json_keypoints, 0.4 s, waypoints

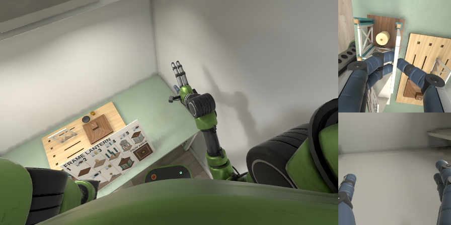R 529 -100 445, 96 25 -8, 7 2 100, 126, tips 0 -75 146, 12 74 147, -12 74 147. L 179 652 298, -4 -2 -100, 87 48 -5, 1, tips 0 10 145, 12 -8 147, -12 -8 146. Base. Head -8 64. Camera 93 -7 977, 43 -6 -90, -14 -99 0
{"right": {"points": [413.1, -130.4, 454.4, 523.5, -101.3, 372.5, 534.1, -98.4, 518.2], "thumb": [0.0, -74.9, 145.6], "index": [11.5, 73.7, 146.7], "middle": [-11.5, 73.7, 146.7]}, "left": {"points": [184.3, 655.1, 417.5, 188.0, 657.3, 297.1, 169.9, 647.3, 298.2], "thumb": [0.0, 10.1, 145.0], "index": [11.5, -7.6, 146.7], "middle": [-11.5, -8.0, 146.0]}, "base": [0.0, 0.0, 0.000], "head": [-0.138, 1.118]}

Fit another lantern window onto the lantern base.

{"right": {"points": [413.3, -130.4, 454.3, 523.7, -101.3, 372.4, 534.3, -98.5, 518.1], "thumb": [0.0, -74.8, 145.6], "index": [11.5, 73.6, 146.8], "middle": [-11.5, 73.6, 146.8]}, "left": {"points": [184.7, 653.7, 336.8, 188.0, 655.5, 216.4, 170.4, 646.0, 217.4], "thumb": [0.0, -2.0, 140.0], "index": [11.5, 2.8, 142.1], "middle": [-11.5, 1.9, 141.3]}, "base": [0.0, -0.1, 0.000], "head": [-0.139, 1.115]}
